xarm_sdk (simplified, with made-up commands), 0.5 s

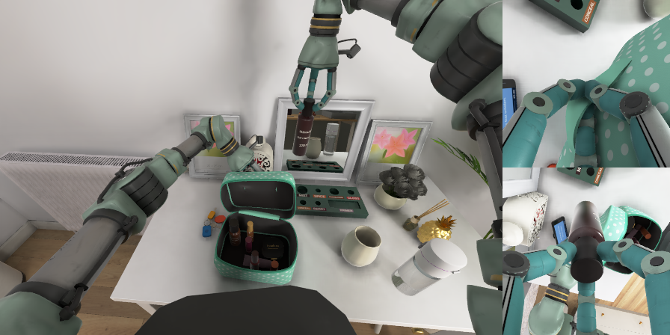R 589 -205 1182, -1 1 -100, -94 34 1, 23, tips 0 -19 146, 17 10 146, -18 11 146. L 588 -88 908, -23 -60 -76, -57 -55 61, 0, tips 0 5 148, 5 -4 148, -9 -7 149. Base. Camera 112 -9 1391, 75 -7 -66, -9 -100 0
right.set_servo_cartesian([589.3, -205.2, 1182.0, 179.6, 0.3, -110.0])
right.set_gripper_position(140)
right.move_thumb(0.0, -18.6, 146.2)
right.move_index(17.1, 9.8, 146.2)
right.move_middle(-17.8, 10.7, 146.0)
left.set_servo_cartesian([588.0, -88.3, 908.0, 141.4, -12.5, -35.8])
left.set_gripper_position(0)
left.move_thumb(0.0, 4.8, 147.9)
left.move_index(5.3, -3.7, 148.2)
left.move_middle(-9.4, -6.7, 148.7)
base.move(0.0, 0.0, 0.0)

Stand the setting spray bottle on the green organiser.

right.set_servo_cartesian([647.3, -271.7, 1156.2, 180.1, -0.1, -109.5])
right.set_gripper_position(51)
right.move_thumb(0.0, -3.2, 138.2)
right.move_index(-1.2, -2.8, 135.2)
right.move_middle(1.1, -0.5, 135.2)
left.set_servo_cartesian([588.3, -88.3, 907.8, 141.3, -12.6, -35.8])
left.set_gripper_position(263)
left.move_thumb(0.0, -25.3, 126.6)
left.move_index(-29.4, 17.4, 115.0)
left.move_middle(27.0, 15.4, 116.4)
base.move(-0.1, 0.1, 0.0)
